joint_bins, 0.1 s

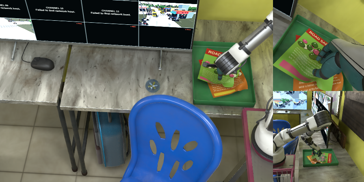R joints -69 -58 -114 146 65 -78 -35, 435 -464 41, 0 3 -100, -26 -97 -3, 27, tips 16 34 124, 21 76 126, 4 77 126, -9 33 67. Camera 727 697 1490, 4 -59 -81, -100 -6 0

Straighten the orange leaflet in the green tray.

127 125 125 128 124 127 131 73 128 128 128 128 128 128 128 128 128 128 128 128
